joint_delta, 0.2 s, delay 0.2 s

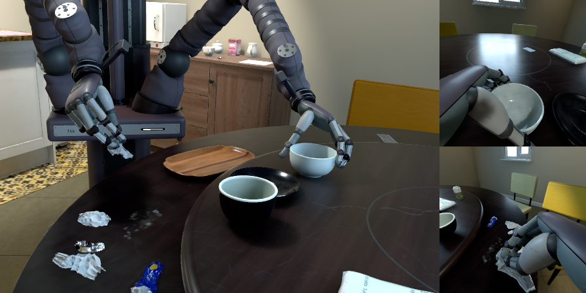R joints -24 33 -11 93 105 -16 -64, 711 -5 94, 35 48 -81, 87 -49 8, 0, tips 14 39 140, 24 42 141, 6 50 142, -9 36 58, -23 35 53. L joints 24 28 6 92 38 -3 -13, 717 422 39, 52 -39 -76, -69 -72 -10, 114, tips 16 22 138, 21 -108 141, 4 -109 140, -12 -108 136, -28 -111 118. Torso joints 383. Camera 1516 -4 359, -91 24 -33, 24 97 5

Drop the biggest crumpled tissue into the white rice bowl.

Rt502510497i498495497m500493496l500500499 L500500500500500500500494t499496501i500501500m500508500r500509500l501507502
